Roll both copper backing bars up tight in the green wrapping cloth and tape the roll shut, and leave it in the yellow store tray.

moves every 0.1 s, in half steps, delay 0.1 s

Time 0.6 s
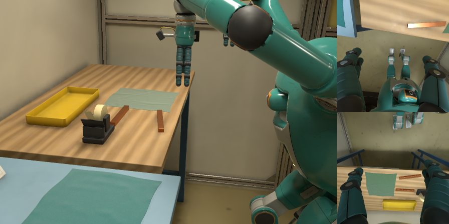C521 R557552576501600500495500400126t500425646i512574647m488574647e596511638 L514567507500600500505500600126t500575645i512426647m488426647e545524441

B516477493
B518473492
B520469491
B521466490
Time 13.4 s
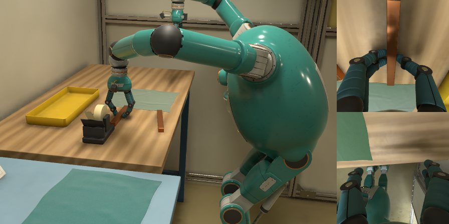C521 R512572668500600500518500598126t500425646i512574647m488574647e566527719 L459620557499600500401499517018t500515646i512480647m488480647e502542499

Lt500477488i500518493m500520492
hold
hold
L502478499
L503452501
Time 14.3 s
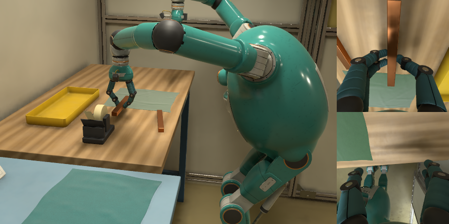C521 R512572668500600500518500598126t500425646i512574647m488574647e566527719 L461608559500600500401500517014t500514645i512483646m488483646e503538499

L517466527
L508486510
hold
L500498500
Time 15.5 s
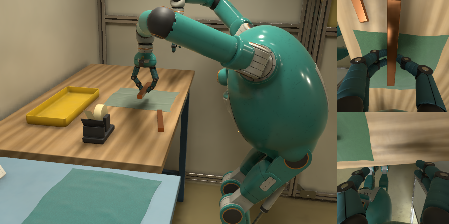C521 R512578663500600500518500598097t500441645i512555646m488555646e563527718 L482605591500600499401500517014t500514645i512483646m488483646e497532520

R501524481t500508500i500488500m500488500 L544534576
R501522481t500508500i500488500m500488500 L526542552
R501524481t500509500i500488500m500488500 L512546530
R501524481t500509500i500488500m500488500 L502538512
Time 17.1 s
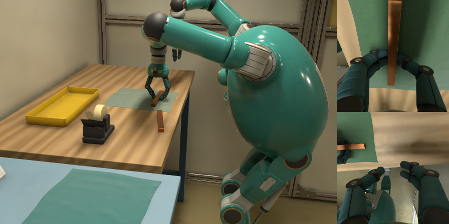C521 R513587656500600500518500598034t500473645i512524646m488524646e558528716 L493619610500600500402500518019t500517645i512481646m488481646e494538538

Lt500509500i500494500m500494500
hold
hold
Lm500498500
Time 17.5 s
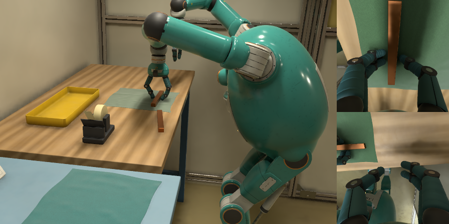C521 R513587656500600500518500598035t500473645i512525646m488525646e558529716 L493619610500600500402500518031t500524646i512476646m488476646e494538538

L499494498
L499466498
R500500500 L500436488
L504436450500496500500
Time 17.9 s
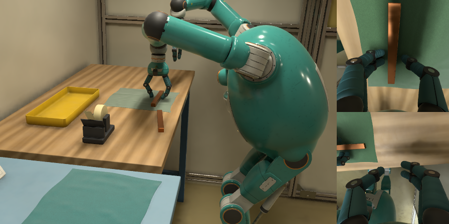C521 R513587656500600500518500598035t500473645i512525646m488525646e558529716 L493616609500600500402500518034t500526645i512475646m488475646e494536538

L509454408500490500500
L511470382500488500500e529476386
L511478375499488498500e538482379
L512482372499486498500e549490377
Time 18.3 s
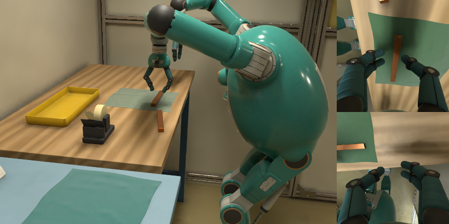C521 R513587656500600500518500598035t500473645i512525646m488525646e558529716 L494605589500600500401500511035t500526645i512475646m488475646e501529513

L512482372499486498500
L512482372499488498500
R500500500 L511482373497488499500
L510482373497488499500
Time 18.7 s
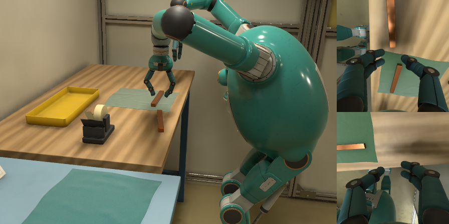C521 R513587656500600500518500598035t500473645i512525646m488525646e558529716 L497601562500600501400500502035t500526645i512475646m488475646e515531486

L511484382498488501500
L508490427500492500500
L502496474
L497500499
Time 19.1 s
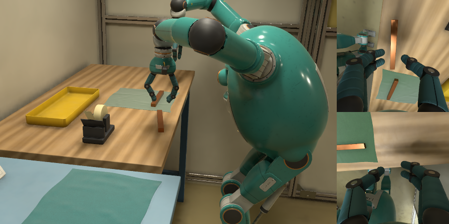C521 R513587656500600500518500598035t500473645i512525646m488525646e558529716 L498598542500600501400500495035t500526645i512475646m488475646e528534473

L499500503497500499500
L500500500
L499504503
L497530511e487496509
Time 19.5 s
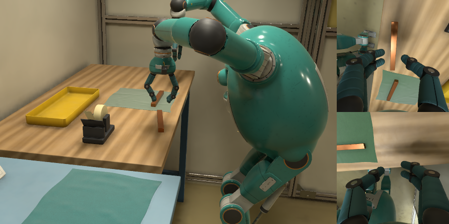C521 R513587656500600500518500598035t500473645i512525646m488525646e558529716 L498598542500600500400500495035t500526645i512475646m488475646e527534473

L495558521
L496570523
L498568517
L499558510
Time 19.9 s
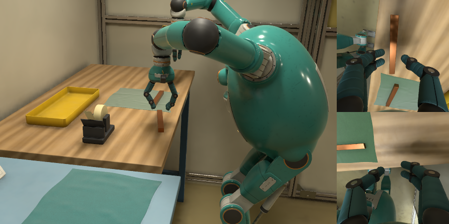C521 R513588656500600500518500598035t500473645i512525646m488525646e558529716 L497610546500600499400500495035t500526645i512475646m488475646e521536478

L500548504
L500536500
L500524500
L500512500
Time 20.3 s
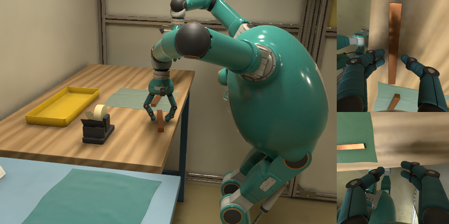C521 R513587656500600500518500598035t500473645i512525646m488525646e558528716 L497620547500600499400500495035t500526645i512475646m488475646e518539479

hold
hold
Lt500496500i500503500m500503500
Li500504500m500504500
hold
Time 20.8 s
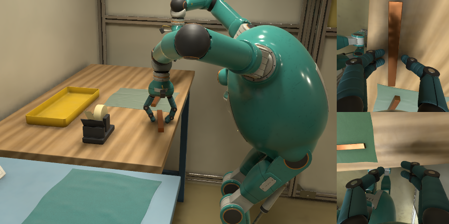C521 R513587656500600500518500598035t500473645i512525646m488525646e558529716 L497620547500600500400500495034t500526645i512475646m488475646e518539479

Lt500495500i500504500m500504500
Li500504500m500504500
Lt500495500
Lt500495500i500504501m500504501
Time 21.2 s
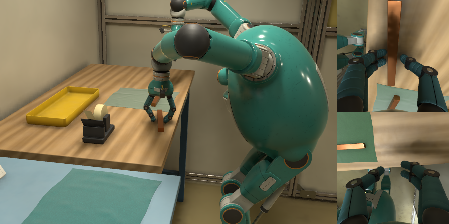C521 R513587656500600500518500598035t500473645i512525646m488525646e558529716 L497620547499600500400499495026t500523646i512480646m488480646e518539479

Lt500495500i500504501m500504501
L504506498501498497500t500494500i500499501
Lt500495500i500498500m500505500
Lt500494500m500505500
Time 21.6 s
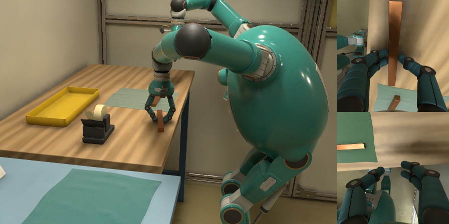C521 R513587656500600500518500598035t500473645i512525646m488525646e558529716 L497620547500600500400500494019t500520646i512483647m488483647e518539479

Lt500494500m500501500
Lt500498499i500501500m500502499
Lt500490496i500508498m500509497
Lt500482491i500515495m500517493
Lt500476487i500519492m500521491
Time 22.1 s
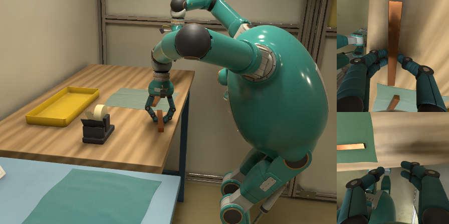C521 R513587656500600500518500598035t500473645i512525646m488525646e558529716 L497620547500600500400500494017t500517646i512482646m488483647e518539479

Lt500477488i500516493
hold
hold
L500478500i500516494
L499452503e510480501
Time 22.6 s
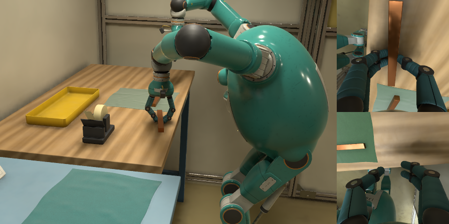C521 R513587656500600500518500598035t500473645i512525646m488525646e558529716 L497620547500600500400500494014t500515645i512484646m488485646e518539479

L497434515e507470508
L499430528
L496434543
L496444550
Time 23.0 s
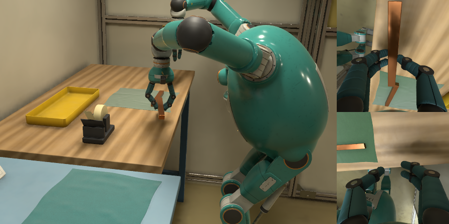C521 R513587656500600500518500598035t500473645i512525646m488525646e558528716 L497607551500600500400500494014t500515645i512484646m488484646e519534480

L499464535
hold
hold
hold
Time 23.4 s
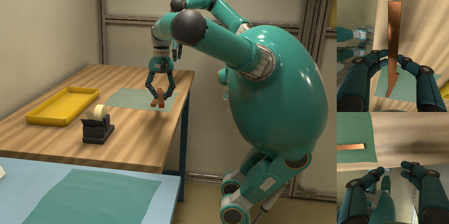C521 R513587656500600500518500598035t500473645i512525646m488525646e558528716 L497601557500600500400500494014t500515645i512484646m488485646e516531485

hold
hold
L481504553500508500500
L463510607500516500500e427490604
L455514634498518501500e421492630
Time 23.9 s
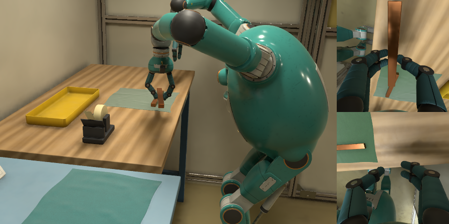C521 R513587656500600500518500598035t500473645i512525646m488525646e558528716 L495602560500600500400500496014t500515645i512484646m488485646e513531489

L456514631498518501500e436500629
L457514630501518502500e448510629
L460516627501516502500t500478490i500517493e459518625
L464522618501514502500e470524619
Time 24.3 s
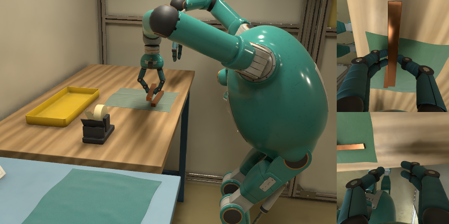C521 R513588656500600500518500598035t500473645i512525646m488525646e558529716 L486605588500600499400501509014t500515645i512484646m488484646e499531517

L472530602501512502500e479530603
L486542569503508501500e487528568
L498550538
L501542515
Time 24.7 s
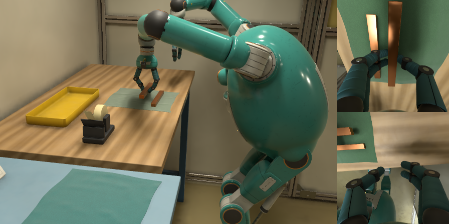C521 R513587657500600500518500598035t500473645i512525646m488525646e558528716 L481612610501600500402501518014t500515645i512484646m488485646e494537538

L500528504
L501512502
L500504500
hold
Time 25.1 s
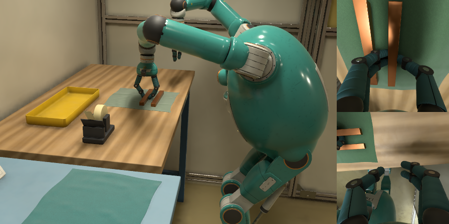C521 R513587656500600500518500598035t500473645i512525646m488525646e558529716 L481619612500600500402500518014t500515645i512484646m488484646e493540541

hold
L500498500t500483493i500513495m500515495
Lt500494498i500505499m500505499
Lt500501500i500499500m500499500
Lt500502500i500498500m500498500
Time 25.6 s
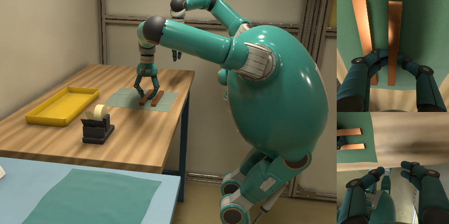C521 R513587656500600500518500598035t500473645i512525646m488525646e558529716 L481620612500600500402500518015t500516645i512484646m488484647e493541541

Lt500503499i500497499m500497499
Lt500503500i500496500m500496500
Lt500507500i500494500m500494500
Lm500494500
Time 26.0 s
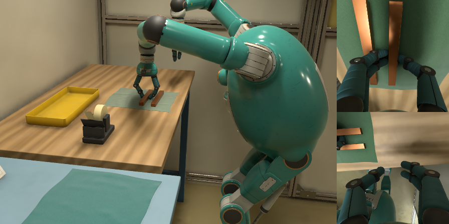C521 R513587656500600500518500598035t500473645i512525646m488525646e558529716 L481619612500600500402500518021t500520645i512481646m488481646e493540541

Lm500496500
Li500498500
L502496499
L502468499m500498501
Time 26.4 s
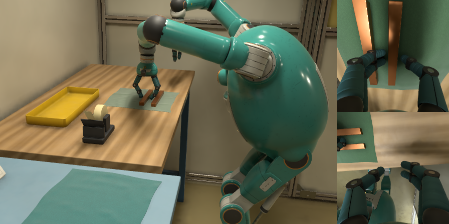C521 R513587656500600500518500598035t500473645i512525646m488525646e558529716 L481619612500600500402500518032t500526646i512477646m488477646e493540541

L503438496500504500500
L510442485498522501500m500499500
L521464475498540501500
L526484468499554498500
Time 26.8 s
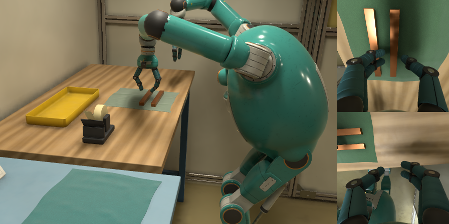C521 R513587656500600500518500598035t500473645i512525646m488525646e558529716 L482610610500600500403500524033t500526646i512476646m488475647e494536538

L528492464499560498500
L531498460500562500500
L532498462500562500500
L532498462500560500500
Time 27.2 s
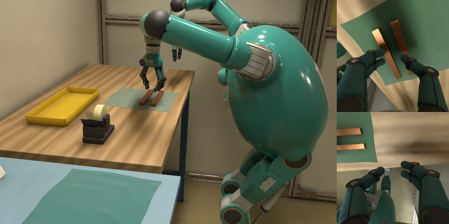C521 R513587656500600500518500598035t500473645i512525646m488525646e558529716 L488608603500600500422500562033t500526646i512476646m488475647e495535530

R501502497 L532498462499560498500e507496459
R500514479 L531496460499562498500
R499528462 L531496460500562500500
R499534453 L531496460500562500500
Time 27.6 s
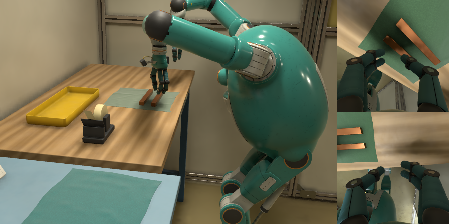C521 R513589653500600500518500598035t500473645i512525646m488525646e554529714 L495607593500600500463500593033t500526646i512476646m488475647e496535518

R501534452 L532498462499562498500
R501536452e460496469 L532498462499562498500
R501536452 L528498464500558500500
R499534453 L517498477500536500500
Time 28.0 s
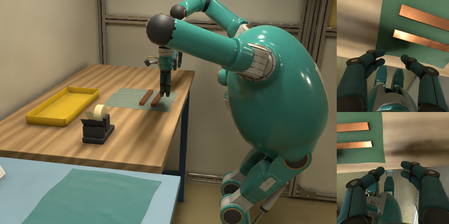C521 R513596645500600500518500598035t500473645i512525646m488525646e548529710 L501606586500600500502500600033t500526646i512476646m488475647e498536512

R500534454 L507500492
R500536454
R501532456
R500520470
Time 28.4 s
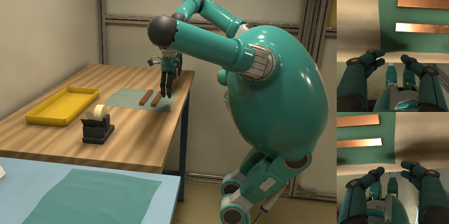C521 R513604635500600500518500598035t500473645i512525646m488525646e538530703 L504606583500600500518500598033t500526646i512476646m488475647e499537509

hold
R500500500
hold
R500504500 L500504500
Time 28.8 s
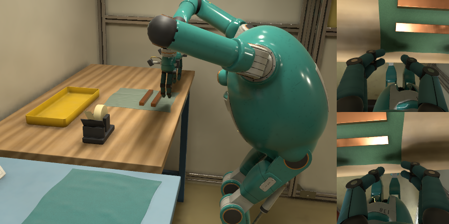C521 R513606631500600500518500598035t500473645i512525646m488525646e535531700 L504606583500600500518500598033t500526646i512476646m488475647e499537509

R501530493 L502528499e496506502
R501556486 L504554500
R501562486e475522484 L503560501
R501554493 L500550500
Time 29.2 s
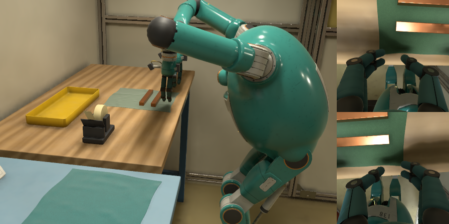C521 R513612629500600500518500598035t500473645i512525646m488525646e533533698 L504612583500600500518500598033t500526646i512476646m488475647e498539510

R501538497 L502534499
R502524499 L502522499
L500510500
R500504500 L500506500
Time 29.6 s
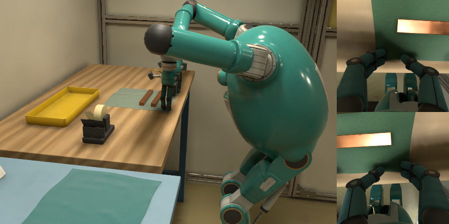C521 R513621628500600500518500598035t500473645i512525646m488525646e529537696 L504620583500600500518500598033t500526645i512476646m488475646e496543511

Rm500501501
Ri500501501
Rt500503501i500497501m500497501 Lt500496500i500503500m500503500
R499504498t500504500i500496500m500496500 L499504503t500495500i500504500m500504500
R499504494t500505500i500495500m500496500 L501504506
R499506494t500506500i500495500m500495500 L501502506t500495500i500504500m500504500
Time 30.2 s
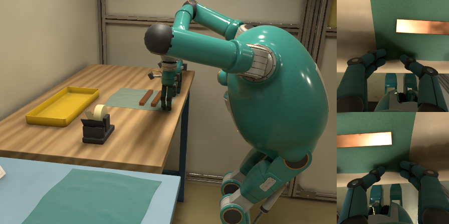C521 R513621628500600500518500598031t500475646i512523646m488523646e529537696 L504620583500600500518500598028t500523645i512478646m488477646e496543511

R499504494t500505500i500495500 L500502504t500495500i500504500m500504500
R499504494t500505500i500496500m500496500 L500502504
R499504494t500505500i500495500m500496500 L501502506t500495500i500504500m500504500
R499504494t500505500i500496500m500496500 L501502506t500495500i500504501
